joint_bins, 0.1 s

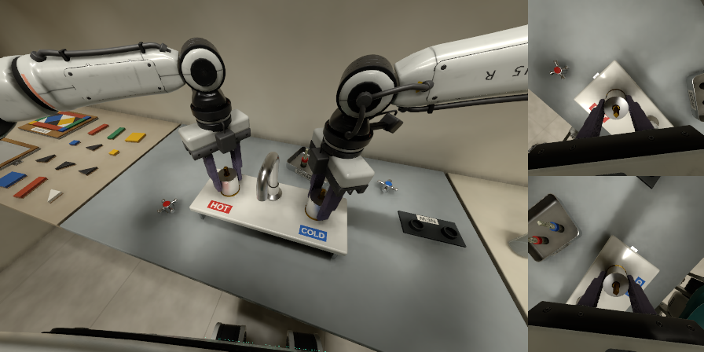R joints 123 28 -117 112 -65 71 148, 395 -99 99, 0 0 -100, -97 -25 0, 49. L joints 102 34 -92 102 100 -92 -68, 446 125 106, 1 0 -100, 69 -73 0, 48. Torso joints 273. Base. Camera 151 7 442, 69 6 -73, 9 -100 0

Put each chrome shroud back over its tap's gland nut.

128 128 128 128 128 128 128 122 128 128 128 128 128 128 128 132 128 128 128 128
